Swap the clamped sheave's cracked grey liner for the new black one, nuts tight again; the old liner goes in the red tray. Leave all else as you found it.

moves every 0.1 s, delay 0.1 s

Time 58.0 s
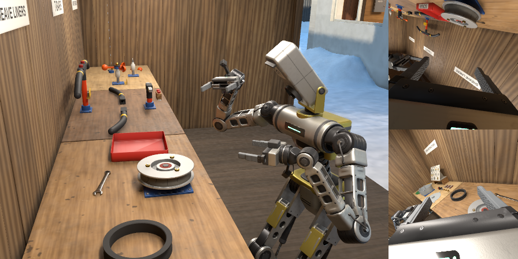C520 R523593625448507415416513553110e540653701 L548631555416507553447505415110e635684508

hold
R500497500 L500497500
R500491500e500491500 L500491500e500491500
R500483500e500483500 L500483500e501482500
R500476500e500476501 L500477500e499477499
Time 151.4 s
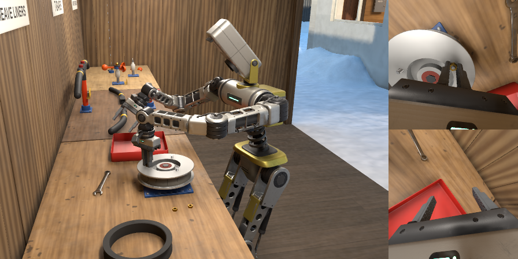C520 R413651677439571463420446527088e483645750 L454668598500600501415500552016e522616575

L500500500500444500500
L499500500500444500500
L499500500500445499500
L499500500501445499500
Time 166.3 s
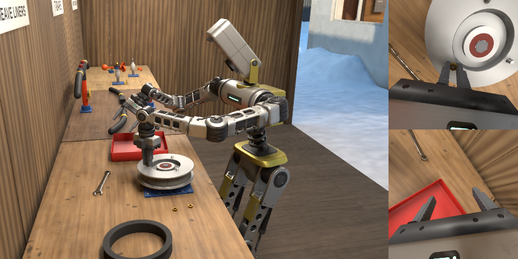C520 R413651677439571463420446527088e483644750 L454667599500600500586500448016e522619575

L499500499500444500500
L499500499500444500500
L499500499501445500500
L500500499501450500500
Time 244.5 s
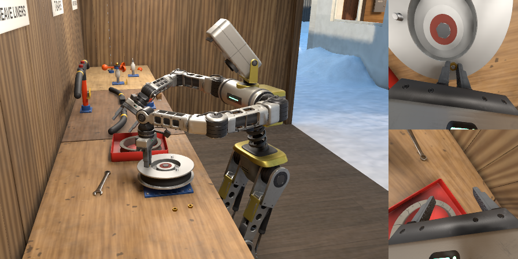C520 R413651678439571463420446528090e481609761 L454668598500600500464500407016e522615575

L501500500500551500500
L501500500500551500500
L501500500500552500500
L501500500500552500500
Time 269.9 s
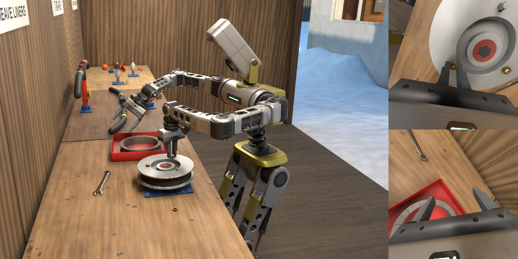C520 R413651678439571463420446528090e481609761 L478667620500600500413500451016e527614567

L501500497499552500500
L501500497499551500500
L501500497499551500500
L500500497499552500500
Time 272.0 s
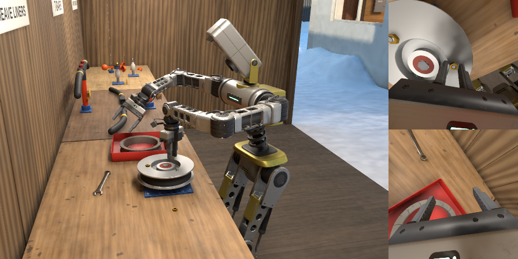C520 R413651678439571463420446528090e481609761 L478668620500600500555500584025e527612567

L500500500500453501500
L500500500500447501500
L500500500500445500500
L500500500500444500500
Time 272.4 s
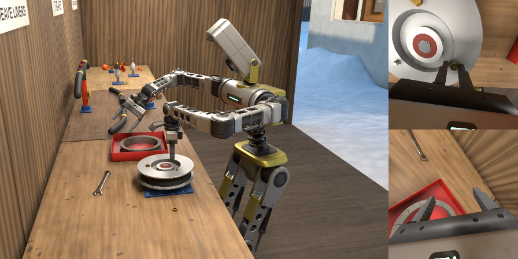C520 R413651678439571463420446528090e481609761 L479668620500600499486500599025e527613567

L500500500500444500500
L500500500500445500500
L500500500500445501500
L500500500500444501500
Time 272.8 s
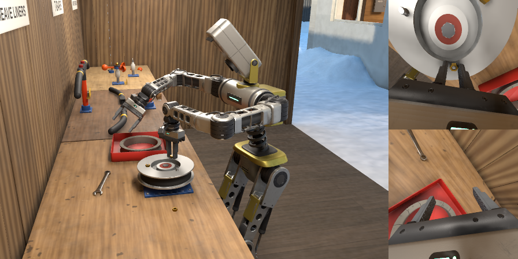C520 R413651678439571463420446528090e481609761 L478668620500600499417500556025e527613567

L500500500500444500500
L500500500500444500500
L500500500500444500500
L500500500500445500500
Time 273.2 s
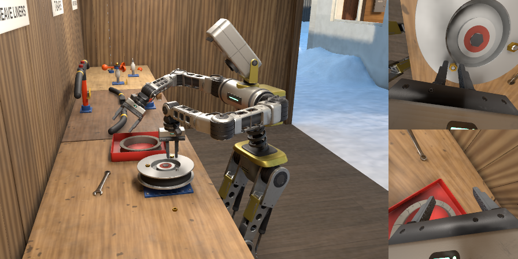C520 R413651678439571463420446528090e481609761 L478668620500600499403500476025e527614567

L500500500500445501500
L500500500500444501500
L500499500500444500500
L500500500500444500500e500499500
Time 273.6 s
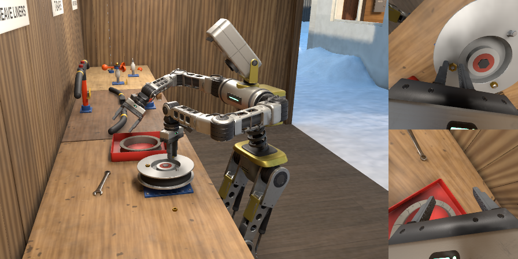C520 R413651678439571463420446528090e481609761 L478667619500600500453500412025e527615567

L500500500500444501500
L500500500500445501500
L500500500500445500500
L500500500500444500500
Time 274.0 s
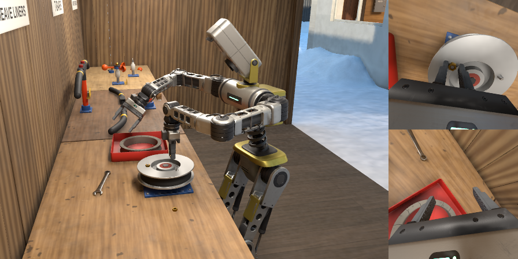C520 R413651678439571463420446528090e481608761 L478667620500600500534500406025e527615567

L500500500500444500500
L500500500500445500500
L500500500500450500500
L500500500500459500500
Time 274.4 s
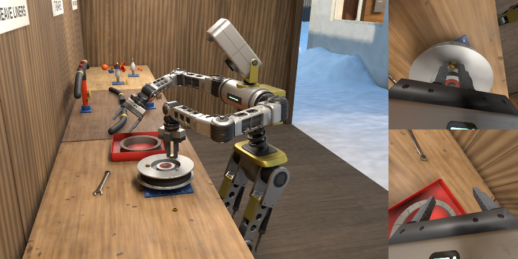C520 R413651678439571463420446528090e481608761 L478667619500600499592500461025e527616567

L500500500500476500500
L500500500500491500500
hold
L500500500500500500483
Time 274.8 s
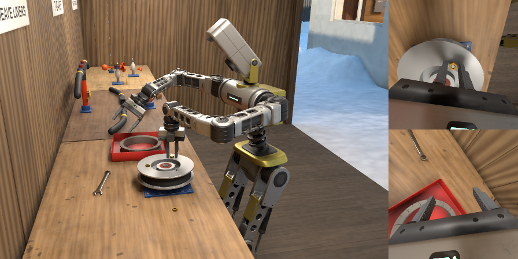C520 R413651678439571463420446528090e481608761 L478667619500600500600500491025e527617567

hold
hold
hold
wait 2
L501500500500518500500
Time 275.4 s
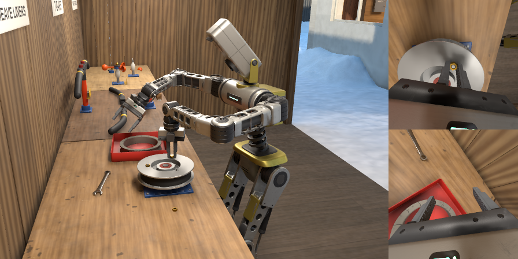C520 R413651678439571463420446528090e481608761 L478667620500600500600500491016e527617567

L501500500500536500500
L501500500500547499500
L501500500500553499500
L502500500500556500500
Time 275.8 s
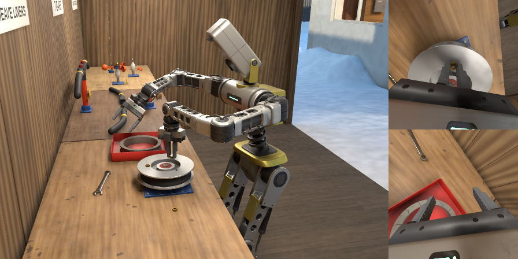C520 R413651678439571463420446528090e481608761 L478667620500600500586500449016e527616567

L502500500500557499500
L502500499499557499500
L502500499499557499500
L502500499499556499500
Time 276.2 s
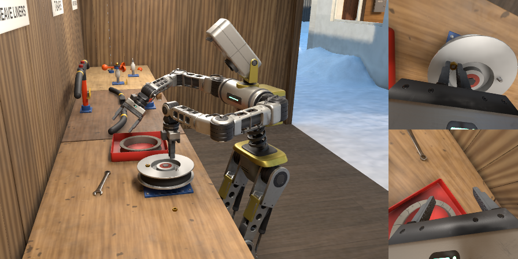C520 R413651678439571463420446528090e481608761 L478667620499600500520500402016e527615567

L502500499499556499500
L502500498499557499500
L502500498499557499500
L502500498499556499500
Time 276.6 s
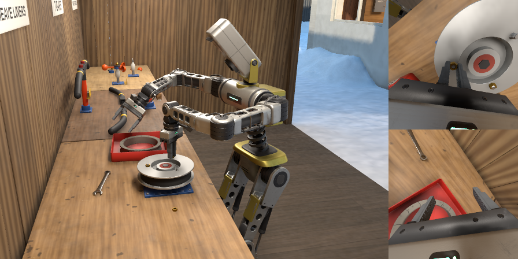C520 R413651678439571463420446528090e481608761 L478668620500600500441500420016e527615567

L502500497499556499500
L502500497499556500500
L501500497499556500500
L501500497499556499500
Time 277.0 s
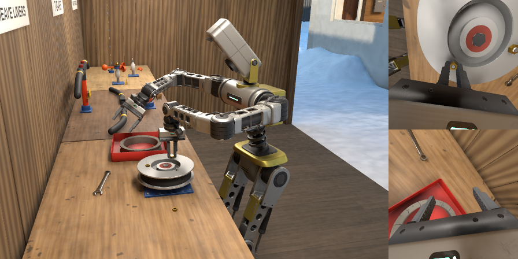C520 R413651678439571463420446528090e481608761 L478668620500600500400500490016e527614567

L501500497499556500500
L500500497499556500500
L500500497499557500500
L500500497499557500500
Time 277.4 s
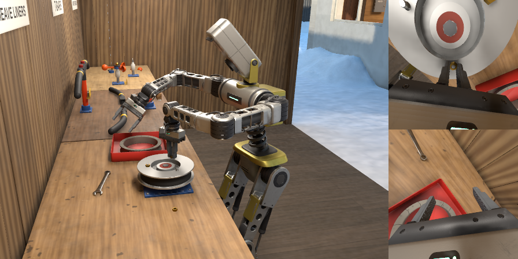C520 R413651678439571463420446528090e481608761 L478668620500600500426500567016e527613567

L500500497499556500500
L499500498499556500500
L499500498499555500500
L499500498499550500500
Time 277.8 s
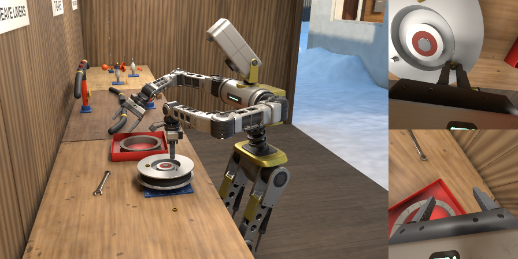C520 R413651678439571463420446528090e481608761 L479668620500600500501500600016e527613567

L499500499499542500510
L499500499500525501509
L500500499500509500500
hold
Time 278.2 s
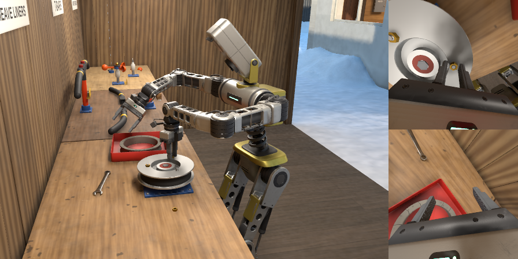C520 R413651678439571463420446528090e481608761 L478668620500600500557500582025e527613567

hold
hold
L500500500500482501500
L500500501500464501500
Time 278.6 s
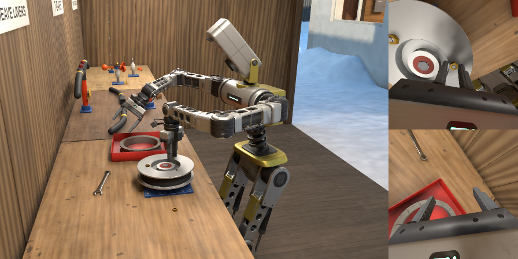C520 R413651678439571463420446528090e481608761 L478668619500600500558500581025e527612567

L500500500500453500500
L500500500500447500500
L500500500500445500500
L500500500500445500500
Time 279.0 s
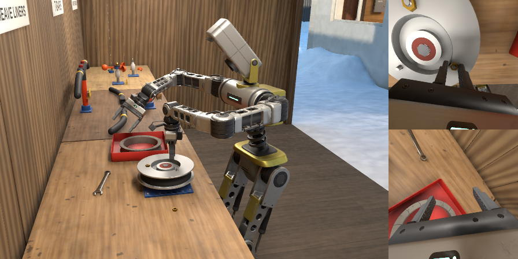C520 R413651678439571463420446528090e481608761 L478668619500600500496500600025e527613567

L500500500500444500500
L500500500500444500500
L500500500500444500500
L500500500500444501500
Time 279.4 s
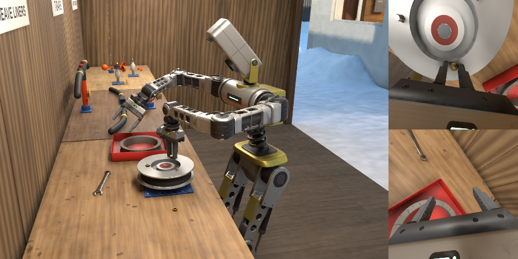C520 R413651678439571463420446528090e481608761 L478668619500600499423501564025e527614567

L500500500500445501500
L500500500500445500500
L500500500500444500500
L500500500500444500500
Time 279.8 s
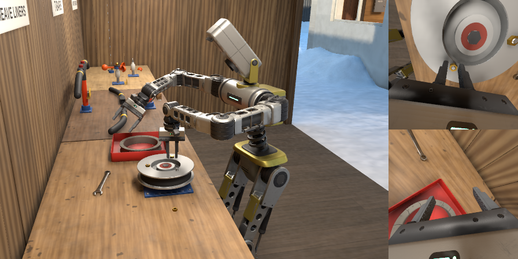C520 R413651678439571463420446528090e481608761 L478668619500600499401500486025e527614567

L500500500500444500500
L500500500500444501500e500499500
L500500500500445501500
L500500500500445500500
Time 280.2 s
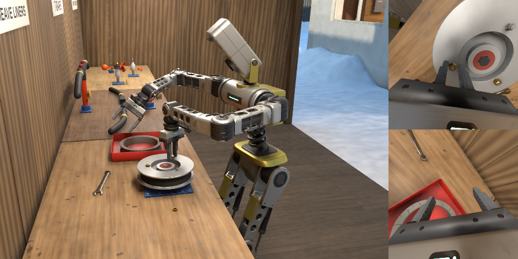C520 R413651678439571463420446528090e481608761 L478668620500600500444500417025e527615567

L500501500500444500500
L500500500500444500500
L500500500500445500500
L500500500500445500500
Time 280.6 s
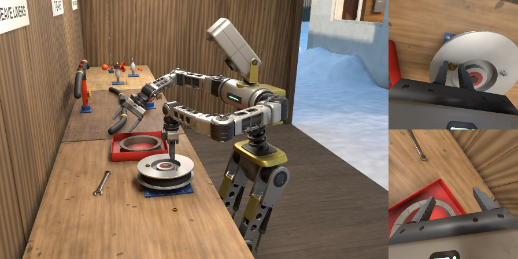C520 R413651678439571463420446528090e481608761 L478668619500600500524500403025e527616567

L500500501500444500500
L500500500500445500500
L500500500500450500500
L500500500499458500500
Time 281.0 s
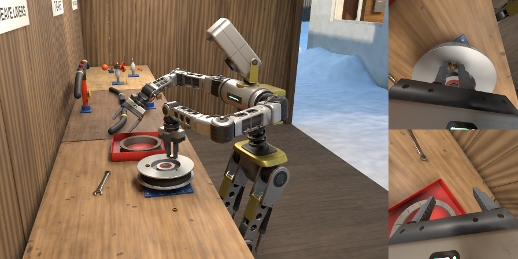C520 R413651678439571463420446528090e481608761 L478668620500600500588500453025e527617567

L500500500499475500500e499496500
hold
hold
L500499500500500500483
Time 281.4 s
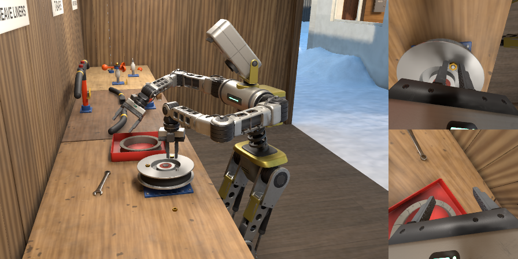C520 R413651678440571463420446528090e481609761 L478668620500600499600500491025e527616567

hold
hold
hold
hold
hold
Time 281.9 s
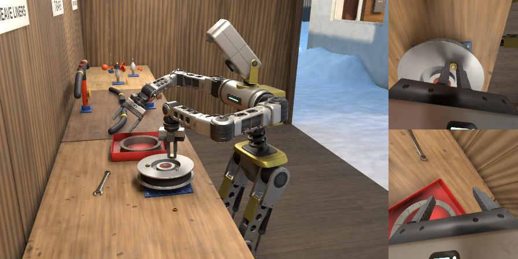C520 R413651678439571463420446528090e481609761 L478668620500600499600500491016e527616567

L501501500500518500500
L501501500500536500500
L501501500500545499500
L501501500500549499500
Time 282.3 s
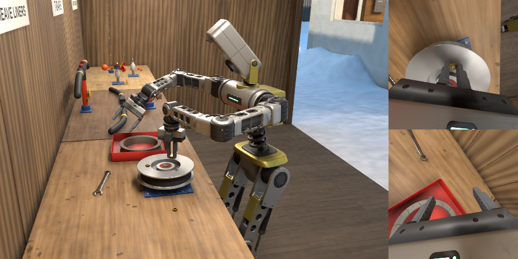C520 R413651678439571463420446528090e481609761 L478668620500600499591500458016e527616567

L501501500500551499500
L502501500500552499500
L502501499500552499500
L502501499500552499500
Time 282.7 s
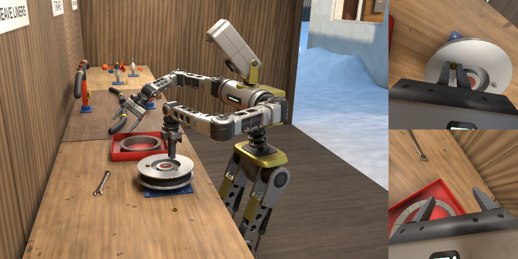C520 R413651678439571463420446528090e481609761 L478668620499600500537500407016e527615567

L502501499500552499500
L502501499499551499500
L502501498499551499500
L502501498499552499500
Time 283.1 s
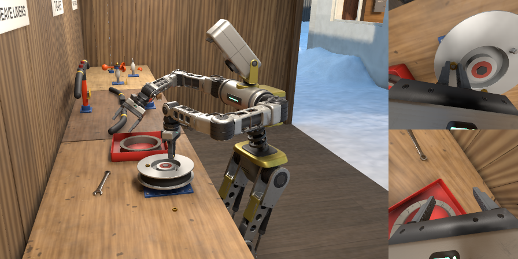C520 R413651678439571463420446528090e482609761 L478668620499600500462500407016e527615567

L502501498499552499500
L502501498499551499500
L502501497499551499500
L502501497499551499500
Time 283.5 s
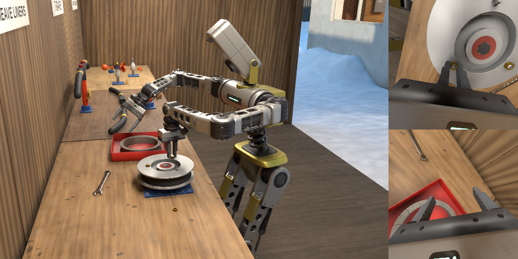C520 R413651678439571463420446528090e481609761 L478668620500600500408500460016e527614567

L501501497499551500500
L501501497499552500500
L501501497499552500500
L501501497499551500500
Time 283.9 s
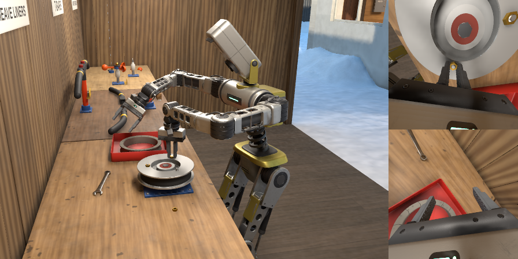C520 R413651678439571463420446528090e481609761 L478668620500600501406500535016e527614567

L500501497499551500500
L500501497499551500500
L500501497499551500500
L500501498499552500500
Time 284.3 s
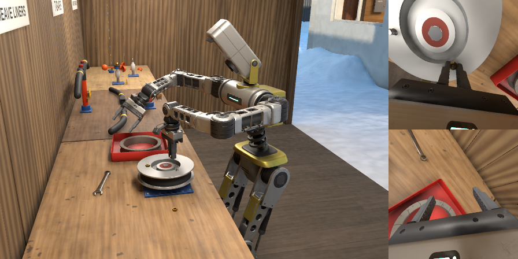C520 R413651678439571463420446528090e481609761 L479668620500600501457500590016e527613567

L500501498499552500500
L499501498499551500500
L499501498499547500500
L499501499499540501510
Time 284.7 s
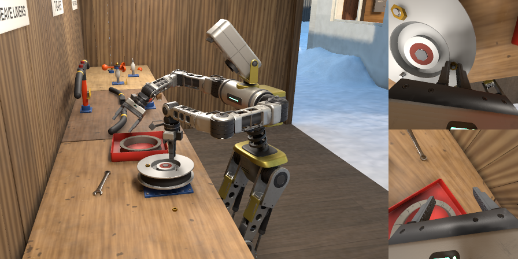C520 R413651678439571463420446528090e481609761 L479668620501600500531500595016e527613567

L500501499499524501509
L500500499500509500500
hold
hold
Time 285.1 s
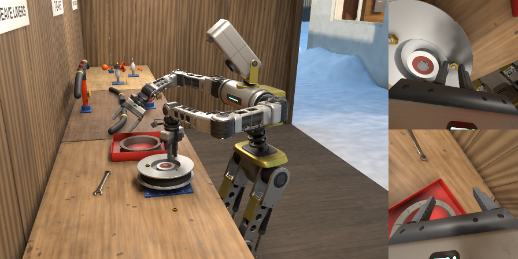C520 R413651678439571463420446528090e481609761 L478668619500600500558500581025e527613566

hold
L500500500500482500500
L500500500500464500500
L500501500500454500500
L500501500500450500500
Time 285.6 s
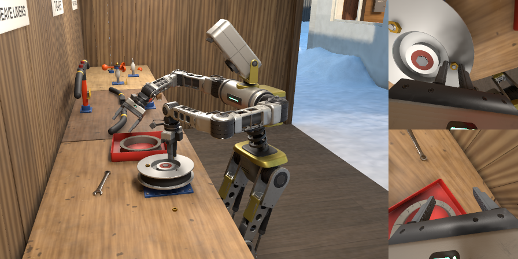C520 R413651678439571463420446528090e481609761 L478668619500600500535500594025e527613566

L500500500500448500500
L500499500500447500500
L500500500500447500500
L499500500500448501500
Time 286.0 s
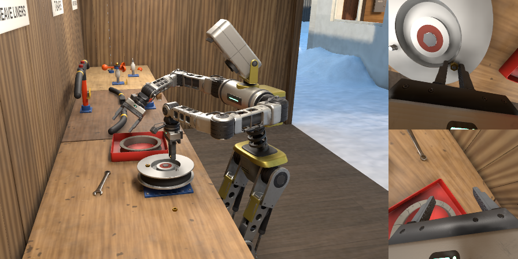C520 R413651678439571463420446528090e481609761 L479668619500600500460500592025e527614566

L499500500499448501500
L500500500500447500500
L500501501500447500500
L500501500500448500500
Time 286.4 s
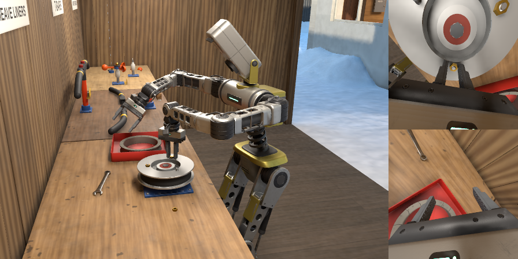C520 R413651678439571463420446528090e481609761 L478668620500600500407500536025e527614567

L501500500500448500500
L501500500500447500500
L500500500500447500500
L500500500500448501500
